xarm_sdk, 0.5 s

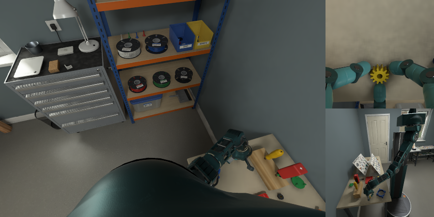R 244 -453 16, 0 0 -100, 50 87 0, 31, tips 0 -24 153, 21 12 152, -21 12 152. Base. Camera 100 -17 856, 55 -13 -82, -23 -97 0
arm.set_servo_cartesian([243.6, -453.0, 15.6, 179.9, -0.1, 150.0])
arm.set_gripper_position(180)
arm.move_thumb(0.0, -24.2, 152.6)
arm.move_index(20.8, 12.0, 152.5)
arm.move_middle(-20.6, 11.9, 152.2)
base.move(0.0, 0.0, 0.0)

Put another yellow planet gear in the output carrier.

arm.set_servo_cartesian([243.5, -452.9, 15.5, 179.9, -0.2, 150.0])
arm.set_gripper_position(47)
arm.move_thumb(0.0, -14.7, 150.1)
arm.move_index(10.7, 6.2, 149.5)
arm.move_middle(-11.3, 6.8, 149.2)
base.move(0.1, 0.0, 0.0)
